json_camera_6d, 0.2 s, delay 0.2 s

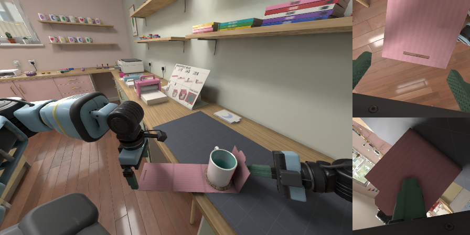R 216 159 366, -84 10 53, 5 99 -11, 0. L -125 177 411, 1 85 53, -5 53 -85, 110. Base. Camera 1261, 0 -85 -52
{"right": {"position": [0.216, 0.159, 0.366], "rotation": [0.534, 0.065, 0.843, 0.050, 0.993, -0.108], "gripper": 0.000}, "left": {"position": [-0.125, 0.177, 0.411], "rotation": [0.999, 0.019, -0.045, -0.048, 0.526, -0.849], "gripper": 0.110}, "base": [0.000, 0.000, 0.000]}

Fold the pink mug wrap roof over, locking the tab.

{"right": {"position": [0.216, 0.160, 0.366], "rotation": [0.533, 0.065, 0.843, 0.050, 0.993, -0.109], "gripper": 0.000}, "left": {"position": [-0.125, 0.198, 0.417], "rotation": [1.000, 0.009, -0.026, -0.027, 0.526, -0.850], "gripper": 0.110}, "base": [0.000, 0.000, 0.000]}
